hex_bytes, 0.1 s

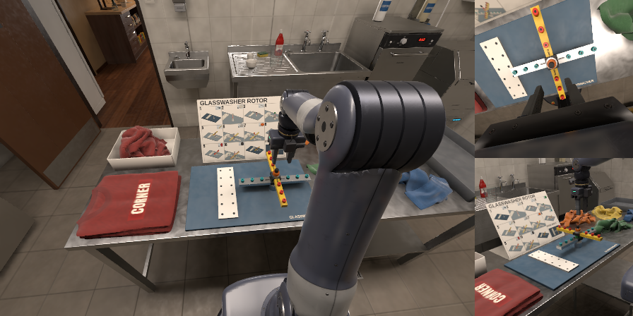R 158 494 485, 0 100 0, 100 0 9, 45. Base. Head -6 45. Camera 706, 0 71 71, 100 0 0

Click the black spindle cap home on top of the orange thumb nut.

7718047B280080080097F800800800800800
